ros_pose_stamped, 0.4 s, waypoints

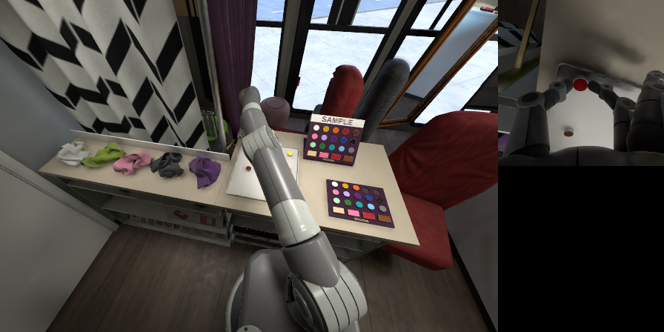R 783 235 41, 0 -2 -100, 19 -98 2, 27, tips 0 -27 176, 30 116 164, 0 23 178, -30 119 162. Base. Camera 16 165 771, 62 6 -78, 10 -99 0
pose: {position: {x: 0.7828, y: 0.2348, z: 0.0406}, orientation: {x: 0.995, y: 0.096, z: -0.001, w: 0.008}}
gripper: {position: 0.0265}
thumb: {thumb_x: 0.0000, thumb_y: -0.0269, thumb_z: 0.1759}
index: {index_x: 0.0303, index_y: 0.1164, index_z: 0.1642}
middle: {middle_x: 0.0000, middle_y: 0.0229, middle_z: 0.1778}
ring: {ring_x: -0.0303, ring_y: 0.1186, ring_z: 0.1623}
base: {forward: 0.0000, left: 0.0000, turn_left: 0.000}

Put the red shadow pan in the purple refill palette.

pose: {position: {x: 0.7448, y: 0.1820, z: 0.0660}, orientation: {x: 0.993, y: 0.117, z: 0.000, w: 0.008}}
gripper: {position: 0.0119}
thumb: {thumb_x: 0.0000, thumb_y: -0.0239, thumb_z: 0.1748}
index: {index_x: 0.0303, index_y: 0.1173, index_z: 0.1630}
middle: {middle_x: 0.0000, middle_y: 0.0206, middle_z: 0.1774}
ring: {ring_x: -0.0303, ring_y: 0.1183, ring_z: 0.1628}
